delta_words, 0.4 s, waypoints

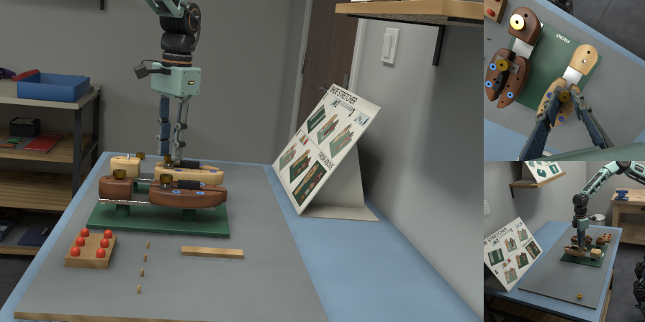R -127 299 1207, 0 100 0, -74 0 67, 32. Base. Camera 1229, 3 25 97, 99 -10 0

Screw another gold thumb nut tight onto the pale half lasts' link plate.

R left 1 away 1 ccw 5 close 19 B500500500
